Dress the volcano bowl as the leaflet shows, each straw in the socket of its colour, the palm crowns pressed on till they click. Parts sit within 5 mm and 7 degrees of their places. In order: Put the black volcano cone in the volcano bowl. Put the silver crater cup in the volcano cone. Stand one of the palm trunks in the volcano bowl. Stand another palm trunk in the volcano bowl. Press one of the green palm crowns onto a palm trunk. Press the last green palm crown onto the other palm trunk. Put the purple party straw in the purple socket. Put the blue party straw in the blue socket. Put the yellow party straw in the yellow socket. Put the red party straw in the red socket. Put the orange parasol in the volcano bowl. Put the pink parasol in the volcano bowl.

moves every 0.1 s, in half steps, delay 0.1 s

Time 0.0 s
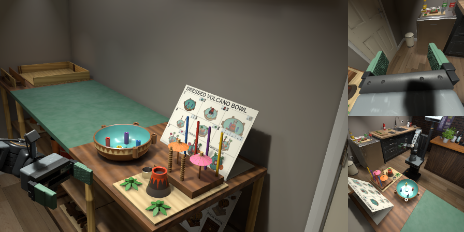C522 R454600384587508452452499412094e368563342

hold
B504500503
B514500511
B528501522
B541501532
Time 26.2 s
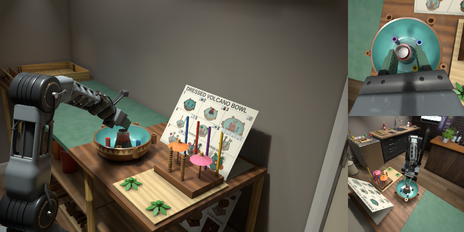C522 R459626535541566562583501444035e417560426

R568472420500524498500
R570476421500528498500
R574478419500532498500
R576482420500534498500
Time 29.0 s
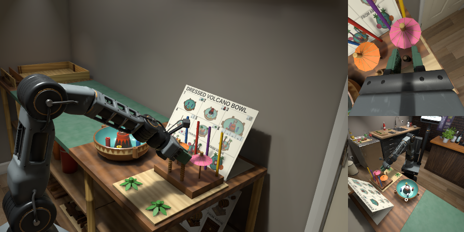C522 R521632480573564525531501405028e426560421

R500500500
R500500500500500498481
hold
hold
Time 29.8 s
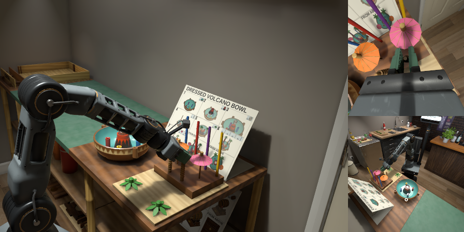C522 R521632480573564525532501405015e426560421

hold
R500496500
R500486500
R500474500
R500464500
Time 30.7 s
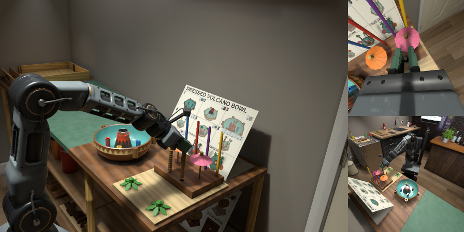C522 R521620480573563525531501405014e422560418

R470398516498494500500
R459398522500492500500
R451402529500492500500
R445408538500490500500
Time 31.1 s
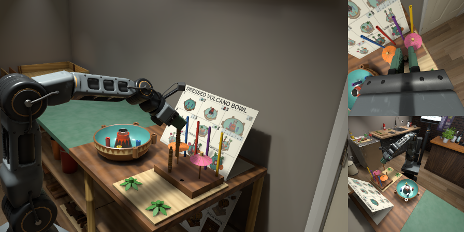C522 R514599484572563527535500406014e416559413

R443414547500488500500
R441420555500486500500
R439428565500486500500
R442436574500486500500
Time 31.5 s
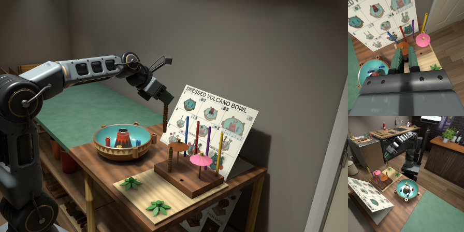C522 R500579496569563534544500410014e414559412

R445448587500484500500
R451460596502484500500
R462476604502484500500
R473496609500484500500
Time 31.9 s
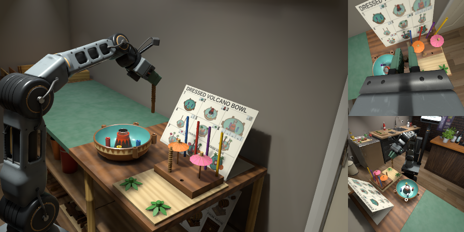C522 R490571512566563541553500415014e417559418

R485518611500484500500
R496538607500486500500
R506558597502486500500
R511576584502488500500
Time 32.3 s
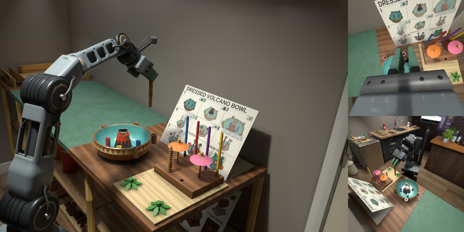C522 R487575535561564547561499421014e423563434

R514592568502490498500
R516600552500490498500
R515602536500492500500
R512598521
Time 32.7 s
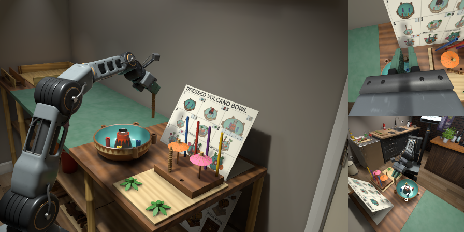C522 R489594548557564552567499426014e427567444

R506582509502498500500
R504560503
R502534500
hold
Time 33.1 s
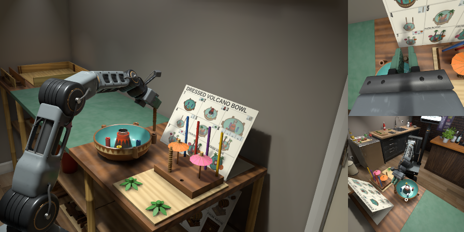C522 R490610550556563553568500427014e428569446

hold
hold
R500506498
R499512496
R499516496
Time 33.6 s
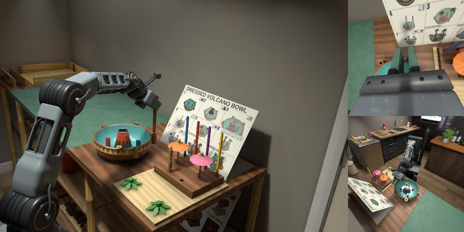C522 R490612550556563553568500427014e428569446

R500516500
R500528500
R500540500498500502500
R500538500
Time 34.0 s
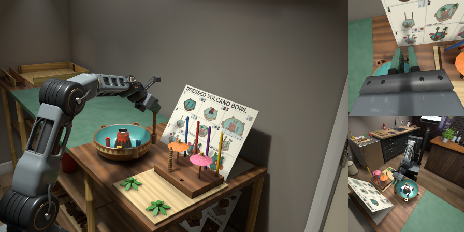C522 R490615550556563553568500427014e429569447

R500528498
R498516498
hold
hold
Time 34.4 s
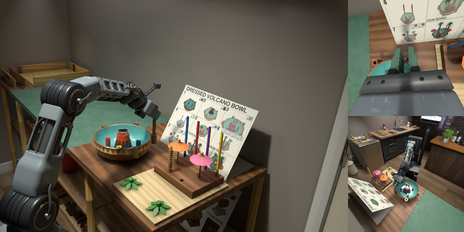C522 R490621550556564553568501427014e429570448

hold
R500500500500500500520
hold
hold
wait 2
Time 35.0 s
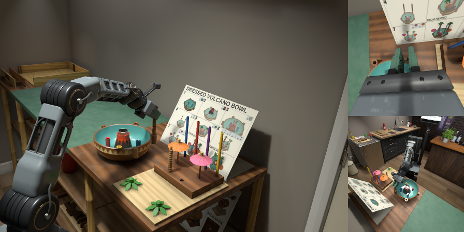C522 R490621550556564553568500427019e429570448

hold
hold
hold
R500498498
R495490493
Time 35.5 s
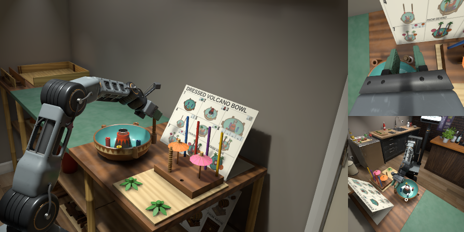C522 R490621550556564553568500427034e429570448

R488476487
R479460481
R477450475
R486450460
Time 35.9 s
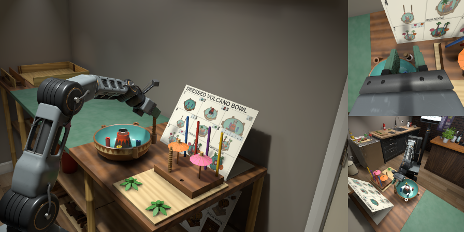C522 R488617548556564553569500427034e427568445

R497458444500504500500
R512472421500508500500
R520486404500512500500
R528496396500514500500
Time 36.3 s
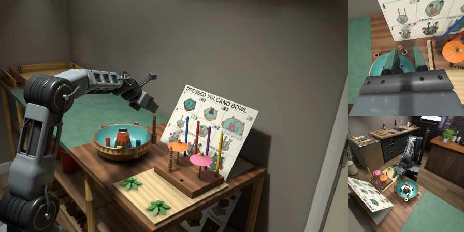C522 R487608534558564551566500425034e422562430

R530504396500516500500
R533512399500518500500
R536518397500520500500
R537524400500518498500
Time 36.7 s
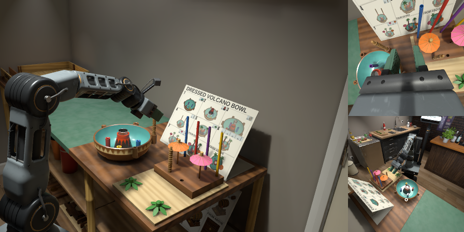C522 R494609512564563544557501418034e418559418

R538532404500516498500
R537540420498510500500
R533546441498506500500
R523542468500504500500
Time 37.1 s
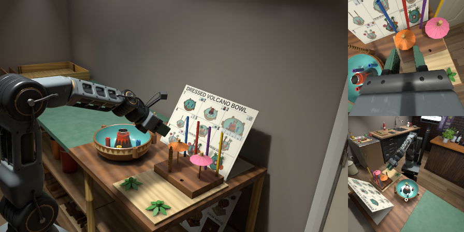C522 R502616494568563538549500413034e415559413

R515534489
R508518500
hold
hold
